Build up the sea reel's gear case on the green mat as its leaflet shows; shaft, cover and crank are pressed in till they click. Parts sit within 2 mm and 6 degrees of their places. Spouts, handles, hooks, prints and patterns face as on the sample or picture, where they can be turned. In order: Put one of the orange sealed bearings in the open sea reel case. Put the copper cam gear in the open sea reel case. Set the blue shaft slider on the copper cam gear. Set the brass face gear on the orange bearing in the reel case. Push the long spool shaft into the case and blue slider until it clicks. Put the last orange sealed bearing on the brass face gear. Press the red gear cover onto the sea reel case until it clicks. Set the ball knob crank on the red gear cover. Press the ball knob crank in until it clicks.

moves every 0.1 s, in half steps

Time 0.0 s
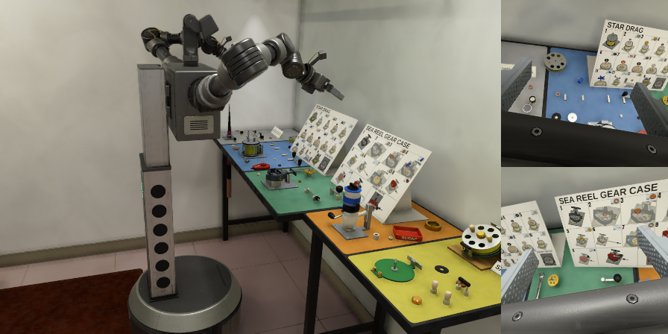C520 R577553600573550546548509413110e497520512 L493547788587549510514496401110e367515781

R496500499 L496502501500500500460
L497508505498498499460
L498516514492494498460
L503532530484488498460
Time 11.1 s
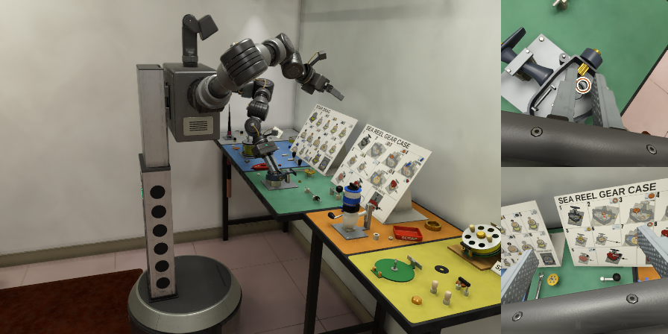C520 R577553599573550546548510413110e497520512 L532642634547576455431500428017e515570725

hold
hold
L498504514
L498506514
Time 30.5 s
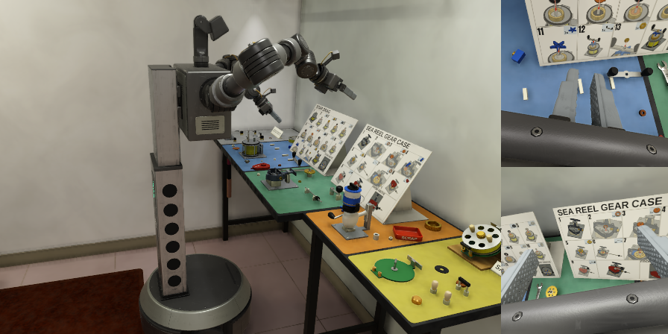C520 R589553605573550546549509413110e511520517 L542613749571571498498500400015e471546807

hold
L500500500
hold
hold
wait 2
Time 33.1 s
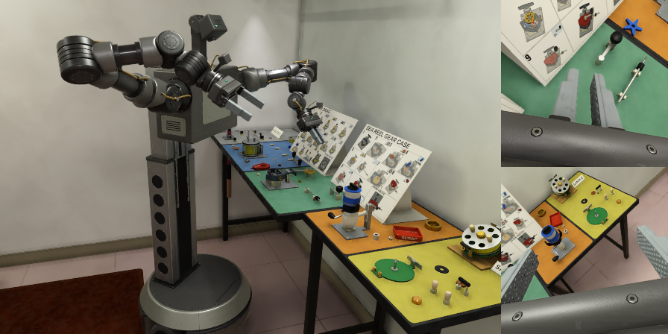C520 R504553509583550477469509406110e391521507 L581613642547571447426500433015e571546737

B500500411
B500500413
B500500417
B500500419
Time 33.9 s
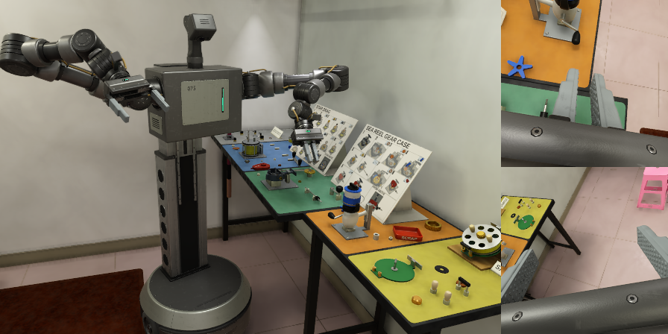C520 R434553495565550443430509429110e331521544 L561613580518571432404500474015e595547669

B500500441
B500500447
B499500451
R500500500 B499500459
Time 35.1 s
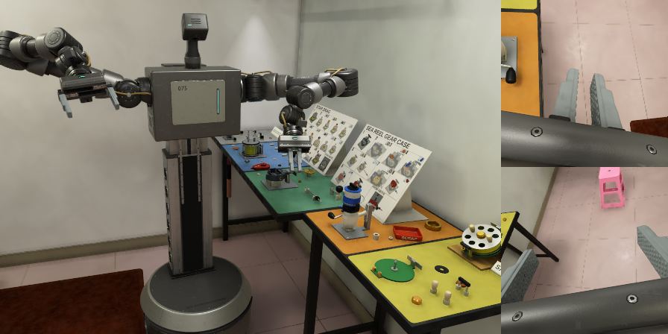C520 R401553497551550430416509446110e309520570 L544613553504570429400500495015e596546629

B535500501
B543500501
B550500501
R501500498 B557500500
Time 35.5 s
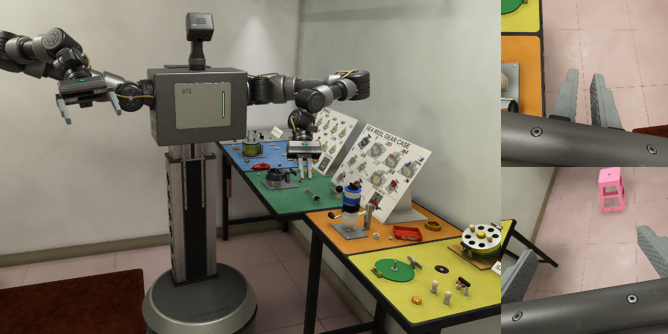C520 R409553480551550430416509446110e316520555 L551613536504571429400500495015e602546613

B563500500
B568500499
L501502496 B571500499
B572500498
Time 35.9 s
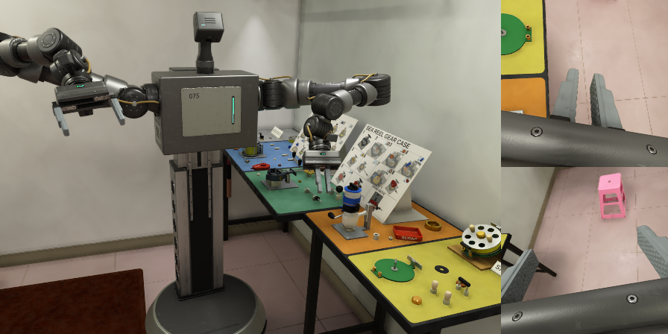C520 R418553457551550430416509446110e326520530 L561613513504571429400500495015e613546588

B574500498
B573500498
B573500498
B569500498
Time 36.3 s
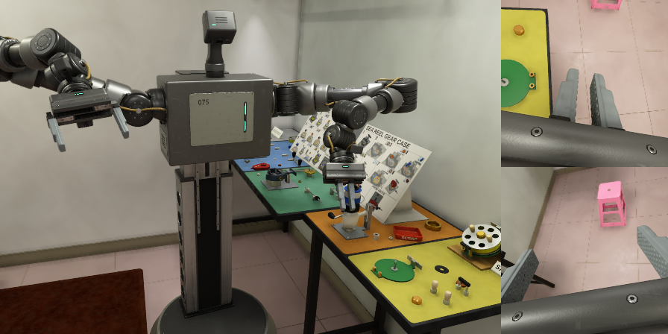C520 R431553426550550430416509447110e337520503 L574613481503571429400500495015e624546560

B566500498
B559500498
B554500499
B547500499
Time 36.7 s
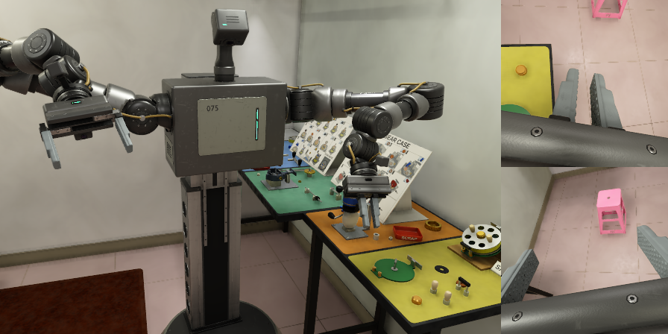C520 R439553404550550429416509447110e347520480 L582613458503571430400500496015e634546536

B539500499
B530500499
B521500500
B511500500
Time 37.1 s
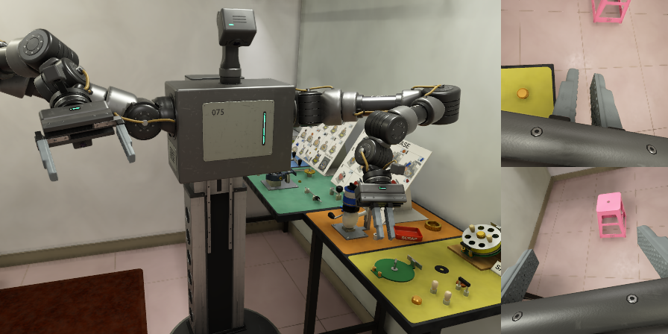C520 R443554393550550429416509447110e352520468 L586614448503571430400500496015e639546523

hold
hold
L508502507503506497500 B500500500
L521510507506512496500
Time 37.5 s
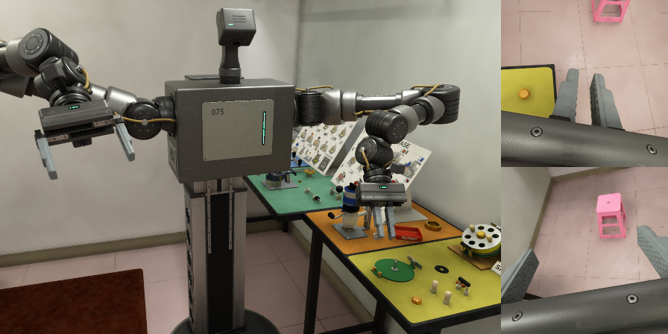C520 R443553394550550429416509447110e352520467 L587613448502571430400500497015e639547523

L539520508511522493500
L553524513516528490500
L561526520517534487500
L561524520518536485500
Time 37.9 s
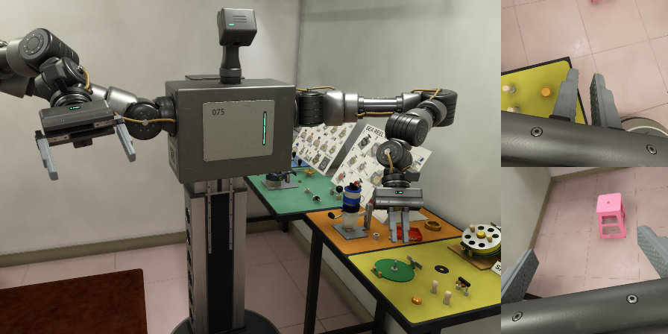C520 R443553393550550429416509447110e352520467 L597618451495578438402507517015e643551535

L562526518519536485500
L560528515519536485500
L562530518519536487500
L563530520519536487500
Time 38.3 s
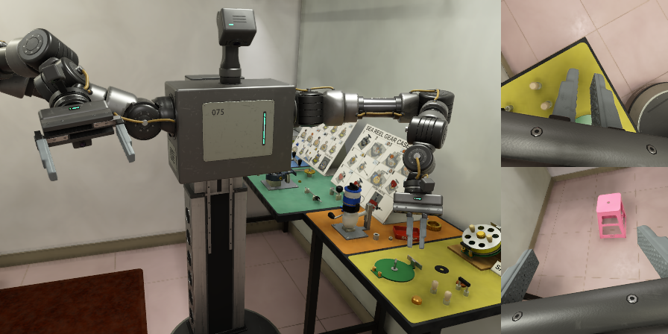C520 R443553393550550429416509447110e352520467 L607623453490585449408512538015e645553542

L565526521519534485500e500492500
L563526520518536485500e498488493
L563526518518536485500
L565528519519536485500
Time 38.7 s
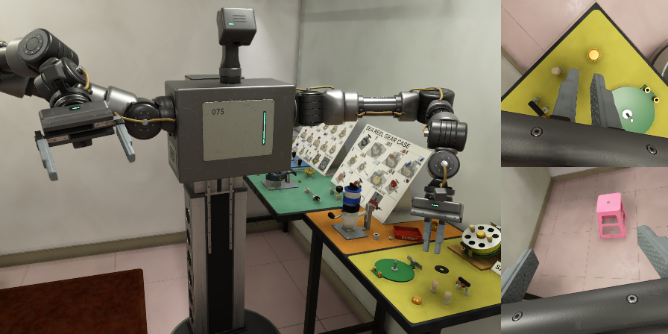C520 R443553393550550429416509447110e352520467 L621629458487592464423514563015e644551541

L565524519519534485500
L565528521519534485500
L563526520518534485500
L563526518519536485500
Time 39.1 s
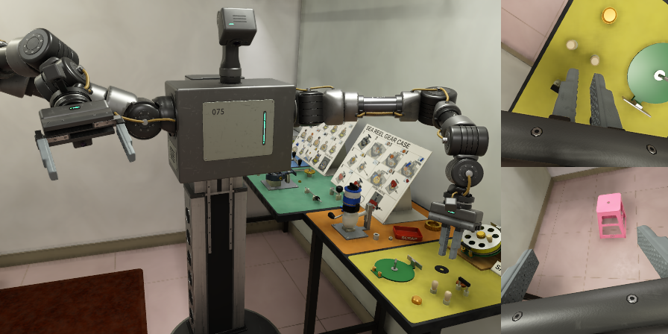C520 R443553393550550429416509447110e352520467 L632633461489597477438512578015e644550536

L562524518519536485500
L560526517519534485500
L555526518518534485500
L551528517518534485500
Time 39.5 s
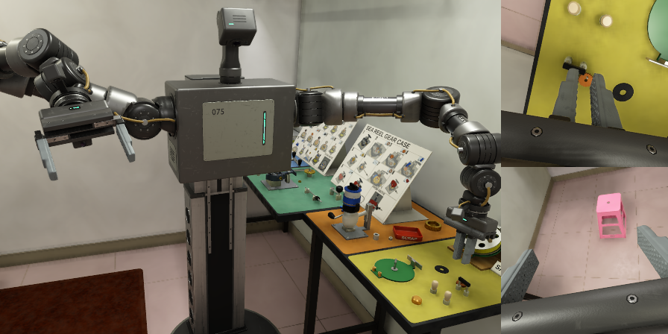C520 R443553393550550429416509447110e352520467 L643638464494599491459506591015e642550528

L548530513514530488500
L544536512511522491500
L535544509508514494500
L525548506
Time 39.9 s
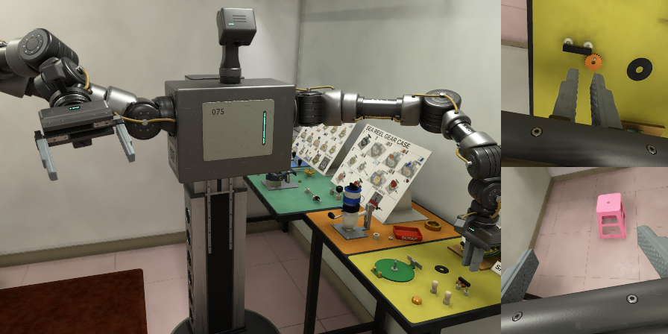C520 R443553393550550429416509447110e352520467 L652645467499600499474500597015e640551522

L514538502
L506522502
hold
hold
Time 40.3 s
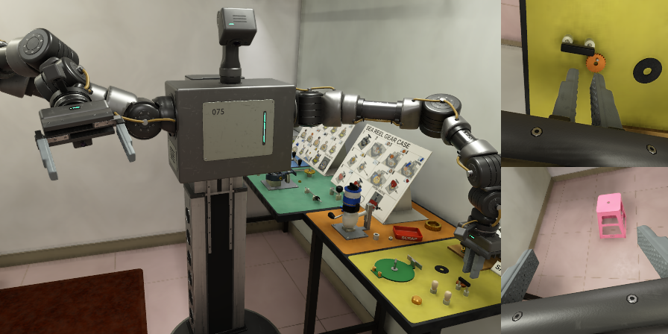C520 R443553393550550429416509447110e352520467 L654650467500600500475500597015e639554520

hold
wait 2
L498510506
L494522511
L493532515
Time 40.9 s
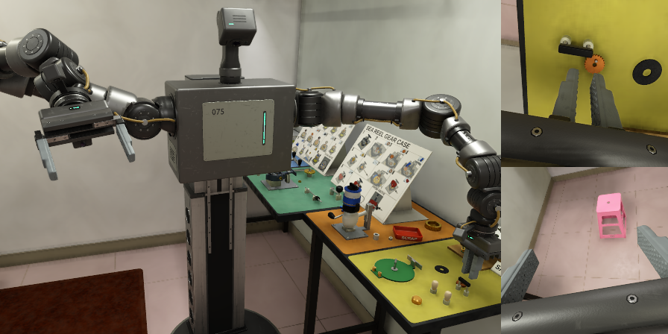C520 R443553393550550429416509447110e352520467 L653652468500600500475500597015e640555521

L491532514
L493528510e501510504
L494522506e500504500
L495518503
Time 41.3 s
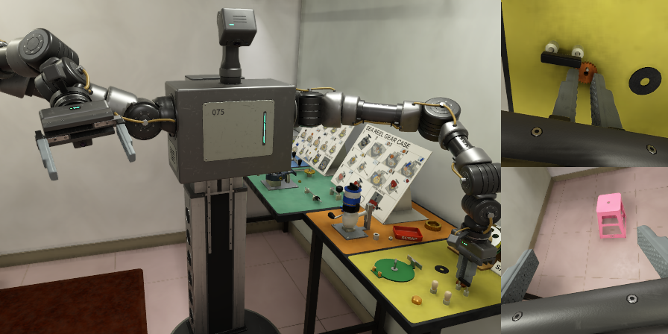C520 R443553393550550429416509447110e352520467 L652658470500600500475500597015e640558522

L496512501
hold
hold
hold
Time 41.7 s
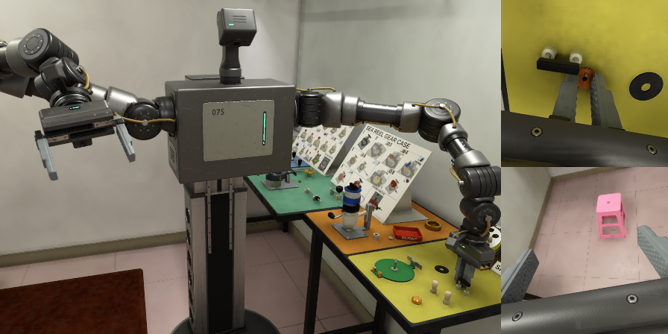C520 R443553393550550429416509447110e352520467 L651659470500600500475500597015e640558522

L499500502500500500485
hold
hold
hold
hold
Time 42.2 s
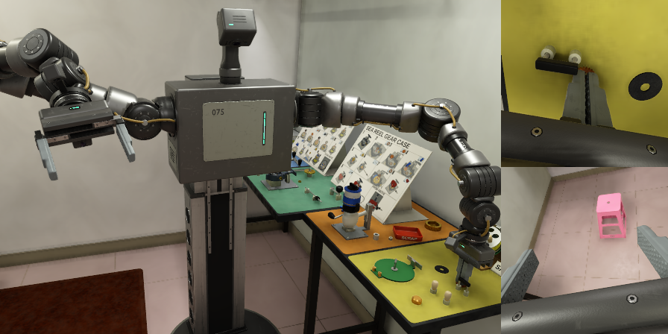C520 R443553393550550429416509447110e352520467 L651659470500600500475500597002e640558522

hold
hold
hold
L503488503
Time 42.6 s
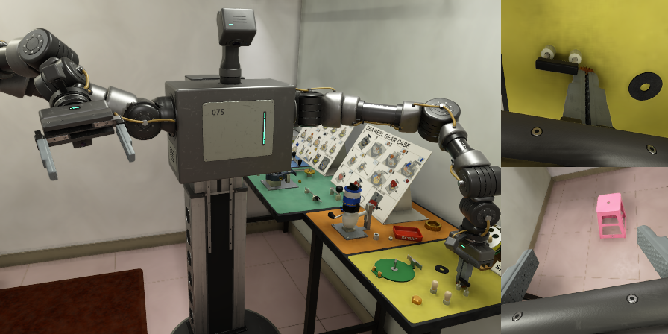C520 R443553393550550429416509447110e352520467 L651659470500600500475500597002e640558522

L506472508
L506450513
L506430514
L497412510
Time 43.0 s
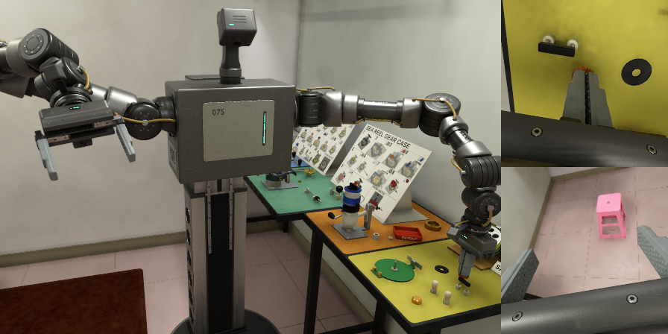C520 R443553393550550429416509447110e352520467 L652651472500600500475500597002e641554526

L482406505500498500500
L458422499500486500500
L437450499502474501500
L415474496501466503500
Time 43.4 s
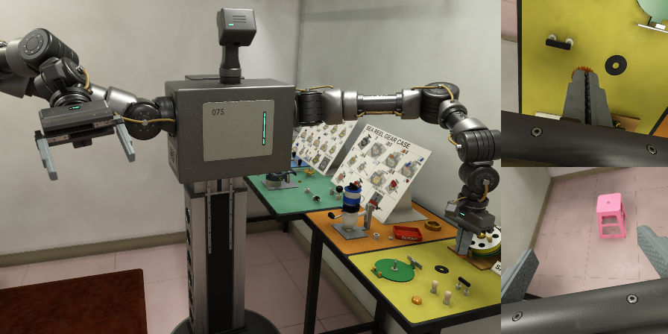C520 R443553393550550429416509447110e352520467 L646636472500600499467501594003e642547530

L403486496499460502500e496488492
L392492495499458502500e492482480
L386494495500456500500e487478469
L384494496502456501500
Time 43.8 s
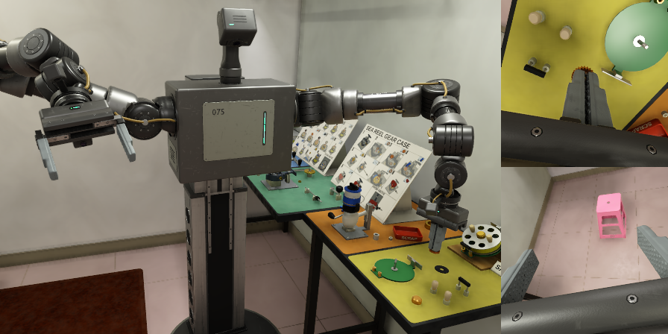C520 R443553393550550429416509447110e352520467 L629634472500600499446501584003e640544527

L384494496499456502500
L384494496499456502500
L384494496499456502500e472488438
L384494496501458503500e462470429
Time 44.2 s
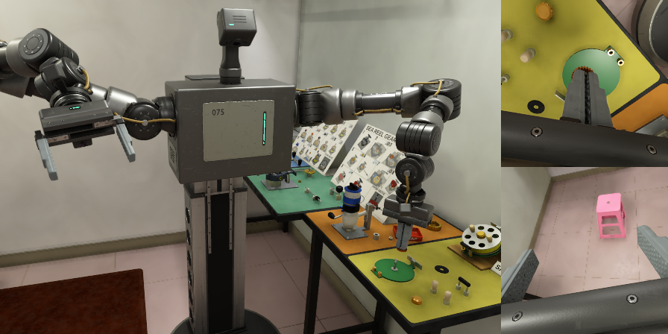C520 R443553393550550429416509447110e352520467 L604633471500600499422501563003e637542517

L384492494501456503500e455468425
L386494495500456500500e452480421
L384494494500456500500e445488417
L385494497500456500500e437490415
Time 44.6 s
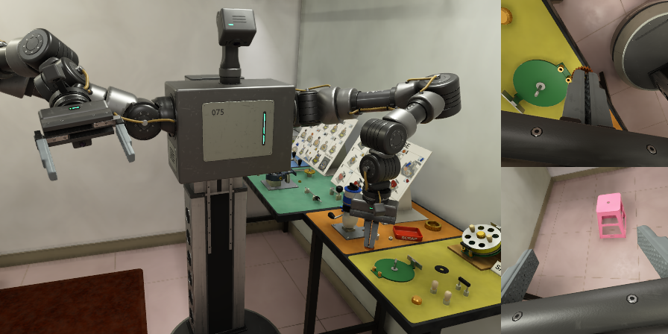C520 R443553393550550429416509447110e352520467 L582632470501600499408501539003e627538502

L384492496499456502500e430490417
L385494497499456502500e423490419
L384494496501456503500
L385494497502456501500
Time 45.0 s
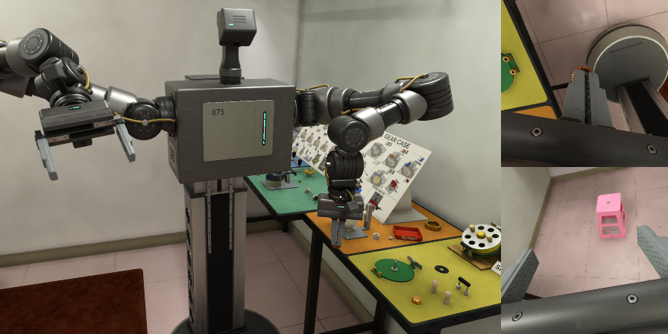C520 R443553393550550429416509447110e352520467 L560631469500600499401500511003e612536486

L386494495500456500500
L386494495500456500500
L386492495499458502500
L385492497499458502500
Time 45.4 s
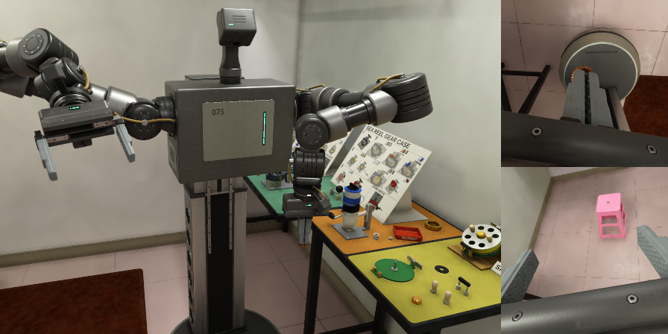C520 R443553393550550429416509447110e352520467 L538629468500600500401500483003e593535472

L385494497499456502500e390494456
L392494497500458500500e394492464
L403494496500462500500e404494473
L425494497500472500500
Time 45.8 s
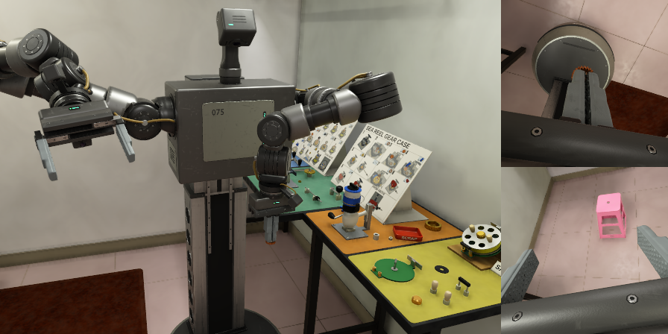C520 R443553393550550429416509447110e352520467 L517628467500600500410500457003e572534465

L452498499499482502500
L477498499
L494500500
hold
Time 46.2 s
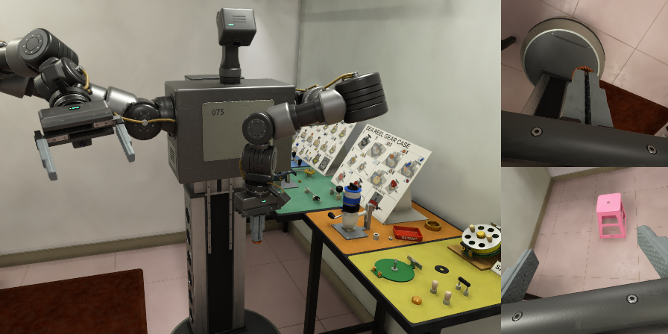C520 R443553393550550429416509447110e352520467 L511628467500600499413499450003e566534464

hold
hold
B498500500
B491500499
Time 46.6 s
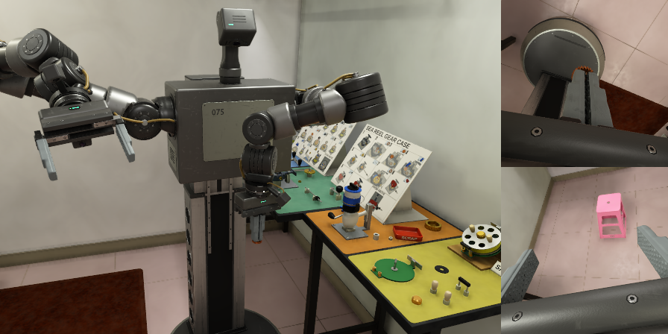C520 R443553393550550429416509447110e352520467 L511628467500600499413499450003e566534464

B481500498
B470500497
B460500496
B451500495
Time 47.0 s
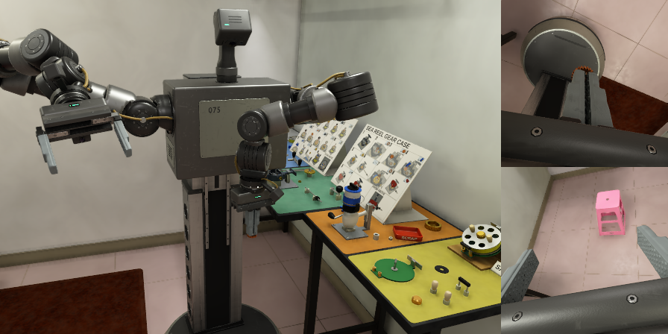C520 R438553403549550429415509448110e347520478 L506628477499600500413499451003e562534474

B443500494
B437500494
B433501493
B430501492
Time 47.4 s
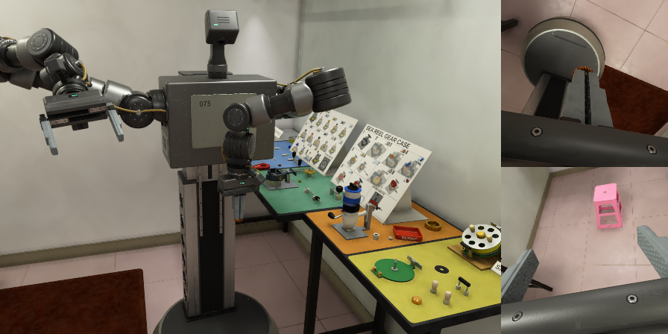C520 R428553424548550428415509449110e337520504 L497628497499600500412499452003e551534496

B428501493
B428500495
L502500499500498500500 B429500495
B433500494
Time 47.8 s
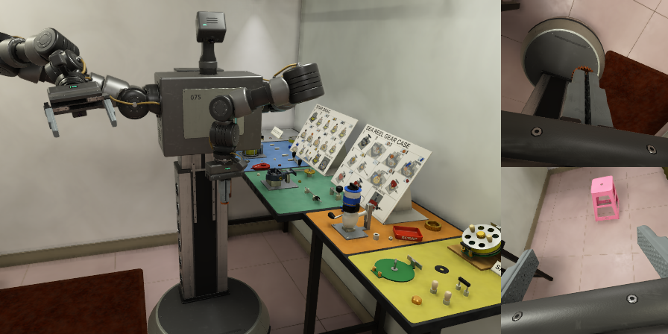C520 R413553457547550427414509451110e325520534 L484628528500600499411499453003e539534522

B439500493
B445500494
B452500495
B461500496
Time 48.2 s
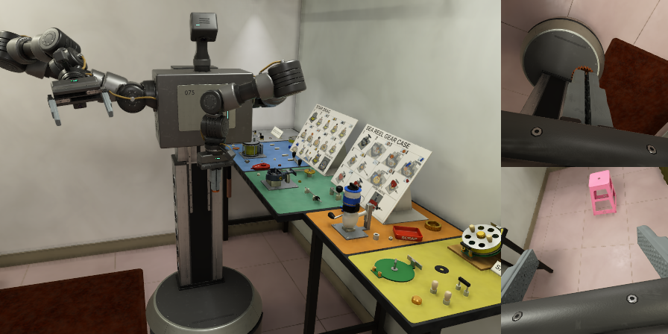C520 R403553480546550426413509452110e316520558 L475628549500600499411499454003e530534543

B472500497
B482500498
hold
L501502496 B499500503
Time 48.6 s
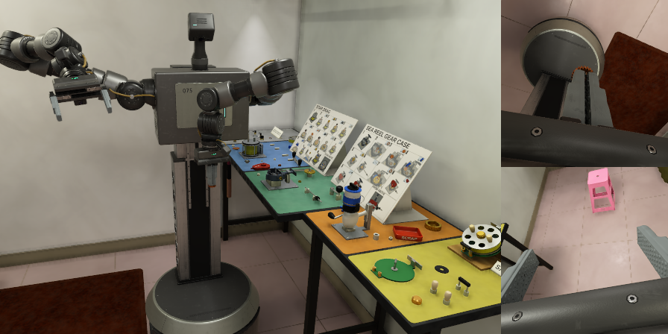C520 R399553488545550426412509453110e313520568 L471628558500600499411499455003e527534550

B501500511
B500500520
B500500528
R503498503 B500500534
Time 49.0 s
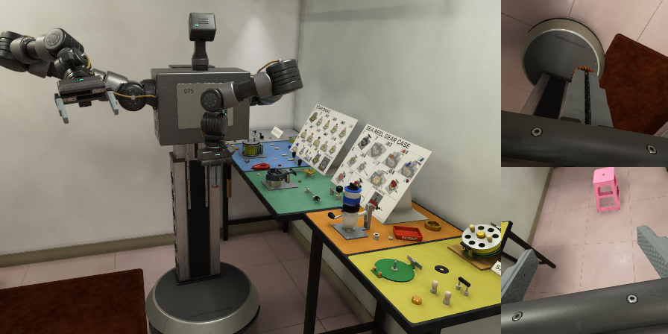C520 R405553486548550428414509450110e317520561 L474628558500600500412500452003e531534554

L502500501 B500500542
B500500548
R503500499 B500500555
R504498502 B500500561
